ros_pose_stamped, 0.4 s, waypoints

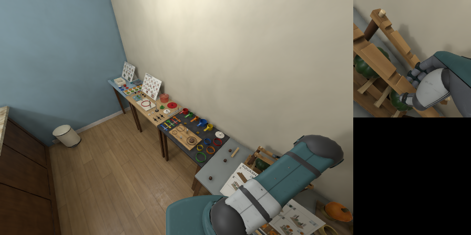R 325 -579 230, -22 -1 -98, 64 -76 -14, 19, tips 16 28 124, 24 62 125, 6 61 126. Base. Camera 23 166 1033, 73 -6 -68, -8 -100 0
pose: {position: {x: 0.3247, y: -0.5790, z: 0.2298}, orientation: {x: -0.931, y: -0.347, z: 0.105, w: 0.036}}
gripper: {position: 0.0186}
thumb: {thumb_x: 0.0155, thumb_y: 0.0280, thumb_z: 0.1241}
index: {index_x: 0.0243, index_y: 0.0618, index_z: 0.1253}
middle: {middle_x: 0.0061, middle_y: 0.0614, middle_z: 0.1256}
base: {forward: 0.0000, left: 0.0000, turn_left: 0.000}

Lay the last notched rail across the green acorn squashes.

pose: {position: {x: 0.3247, y: -0.5792, z: 0.2175}, orientation: {x: -0.931, y: -0.347, z: 0.105, w: 0.036}}
gripper: {position: 0.0039}
thumb: {thumb_x: 0.0180, thumb_y: 0.0521, thumb_z: 0.1161}
index: {index_x: 0.0220, index_y: 0.0498, index_z: 0.1212}
middle: {middle_x: 0.0060, middle_y: 0.0484, middle_z: 0.1195}
base: {forward: 0.0001, left: 0.0000, turn_left: 0.000}
